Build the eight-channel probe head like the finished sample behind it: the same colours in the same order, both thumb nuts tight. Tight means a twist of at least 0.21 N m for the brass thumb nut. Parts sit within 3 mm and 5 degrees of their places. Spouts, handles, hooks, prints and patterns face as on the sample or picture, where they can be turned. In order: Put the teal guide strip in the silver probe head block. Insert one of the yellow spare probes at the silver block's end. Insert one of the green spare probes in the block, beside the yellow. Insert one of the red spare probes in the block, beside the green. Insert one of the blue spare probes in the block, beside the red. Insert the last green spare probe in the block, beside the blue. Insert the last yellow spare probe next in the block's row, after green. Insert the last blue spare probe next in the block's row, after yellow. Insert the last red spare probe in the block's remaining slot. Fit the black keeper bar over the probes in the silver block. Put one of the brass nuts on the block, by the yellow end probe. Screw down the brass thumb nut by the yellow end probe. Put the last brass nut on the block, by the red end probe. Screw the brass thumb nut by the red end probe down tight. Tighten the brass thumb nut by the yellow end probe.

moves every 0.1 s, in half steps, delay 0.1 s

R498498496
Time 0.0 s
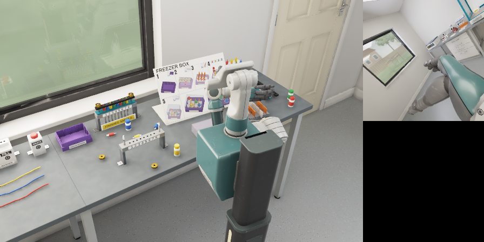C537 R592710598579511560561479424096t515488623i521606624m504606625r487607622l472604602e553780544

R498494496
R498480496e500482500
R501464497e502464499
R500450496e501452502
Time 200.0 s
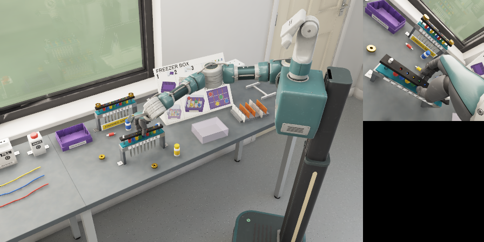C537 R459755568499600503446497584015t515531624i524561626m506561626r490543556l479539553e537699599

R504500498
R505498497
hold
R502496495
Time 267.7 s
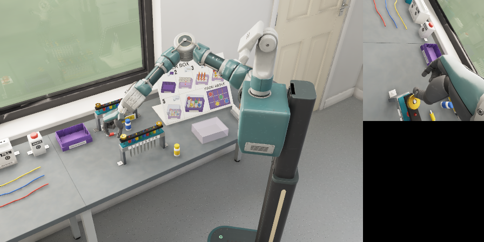C537 R429751560500600500403500525017t519527623i515574626m507544574r490540566l479538554e510670609

R530504498
R528502490e505496504
R525502483e501492497
R520502478
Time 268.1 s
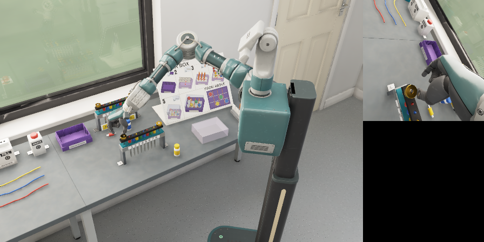C537 R434751561500600500403500525020t513524623i515574626m507544574r490540566l479538554e511669611

R512500476
R506500472
R502500478
hold
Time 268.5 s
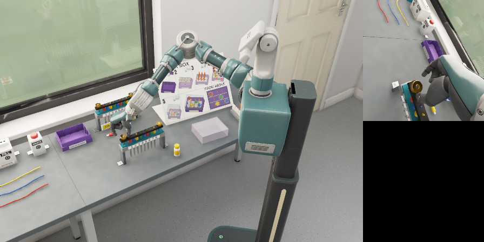C537 R436752558500600500403500525027t510517624i515574626m507544574r490540566l479538554e510669609

hold
R500498496
hold
R499498494
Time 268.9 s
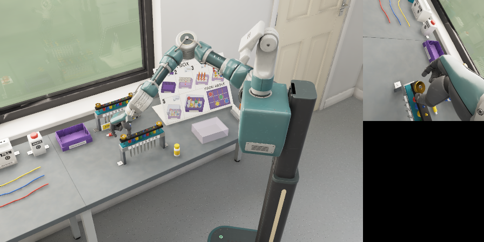C537 R436752557500600500403500525028t511516624i515574626m507544574r490540566l479538554e510669609

R496498488
R491498482
R484498481
R479498486
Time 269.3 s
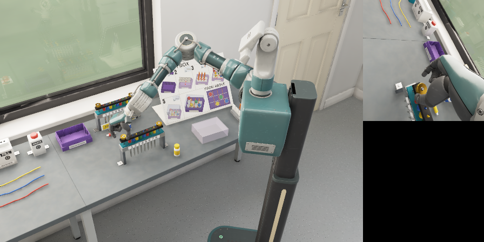C537 R435752554500600500403500525031t513513624i515574626m507544574r490540566l479538554e508669607

R477498494
R477498503
R480500510
R484500517
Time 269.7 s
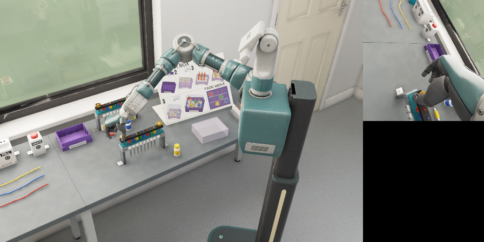C537 R430752554500600500403500525030t518514625i515574626m507544574r490540566l479538554e507671605

R490500521
R497498524
R503498528
R509500527e509496513
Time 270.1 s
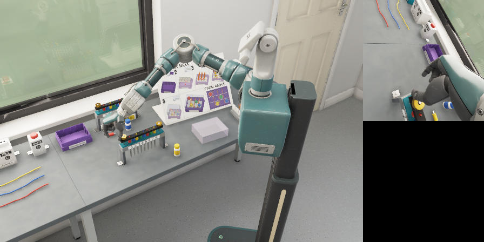C537 R428752557500600500403500525023t522521624i515574626m507544574r490540566l479538554e507671606

R520502521
R525502514
R528502506
R527502495
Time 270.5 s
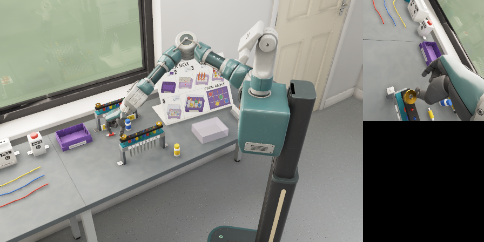C537 R431752562500600500403500525017t515527623i515574626m507544574r490540566l479538554e511670610

R525502487
R522502482
R518500477
R511500474
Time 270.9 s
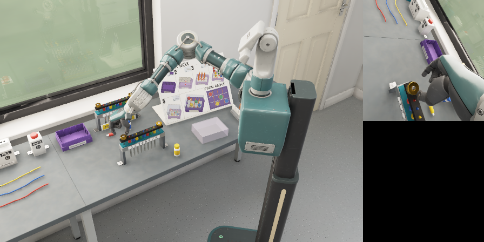C537 R435752560500600500403500525022t511521624i515574626m507544574r490540566l479538554e511669611

R505498470
R499498471
R501496477
R507494483
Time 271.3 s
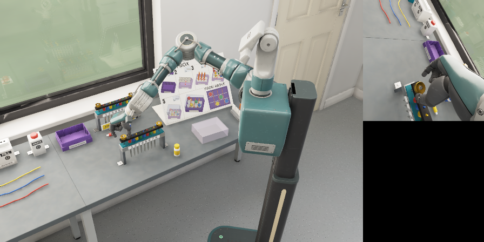C537 R436752555500600500403500524028t512515624i515574626m507544574r490540566l479538554e509670608

R509486491e500490496
R509482495e504484498
R505480497
R504484498
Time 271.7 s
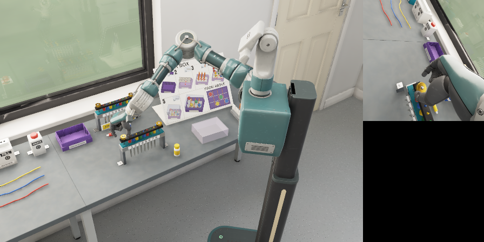C537 R437749554500600500403500525025t514519624i515574626m507544574r490540566l479538554e510667608

R501490497
hold
hold
Rt500499500i500502500m500500501
Rt500493501i501509501m499501510
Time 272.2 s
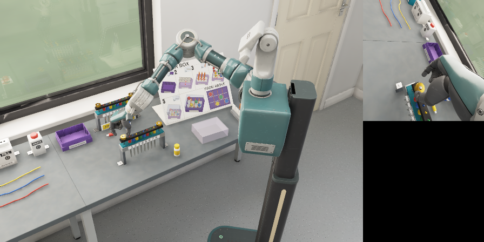C537 R437748554500600500403500525025t514519624i515574626m507544574r490540566l479538554e510666608

Rt500482501i502520501m498514535l500500501
Rt501474500i505525499m497536547l500500502
Rt501476498i506521498m499557539l500501504
Ri507513497m502549517
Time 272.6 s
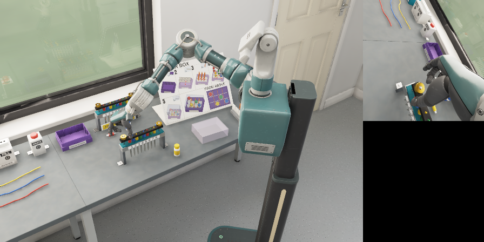C537 R437748554500600500403500525079t515494625i520600626m504576623r490541566l479538556e510666608

Rm503527502l500501503
Ri502502500m502511499
hold
R504498498500498500500t500505501i500489501m500493500
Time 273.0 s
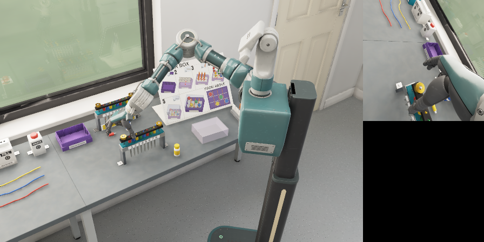C537 R437748554500600500403500525096t515488623i524606624m506605625r490541566l478539559e510666608

R504500500500494500500t500510501i500484501m500488500
R508500503500490500500t500513501i500486501m500488500
R510502506500486500500t500512500i500488500m500489500
R510502506500484500500t500511500i500487500m500488500
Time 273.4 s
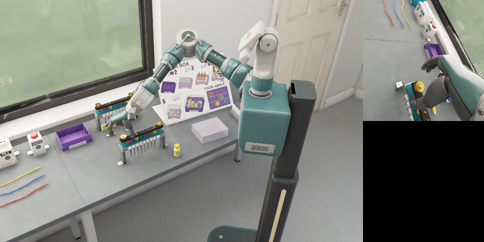C537 R438748555500600500402500518074t515502625i524589626m506592625r490541566l478539559e512667610

R509502504500486500500t500512500i500489500m500488500
R506502499500490500500t500512500i500488500m500488500
R504500498t500511500i500495500m500488500
Rt500510500i500495500m500495500
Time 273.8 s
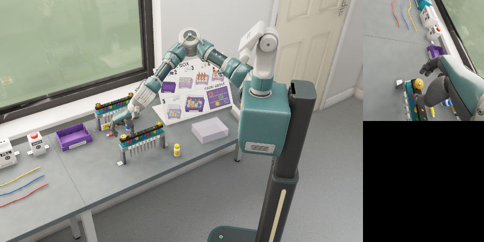C537 R439749556500600500401500511045t515516625i524574625m506576625r490541566l478539559e513667613

Rt500503500i500497500m500495500
Rt500503500m500498500
hold
R501502497
R501510497t500502500
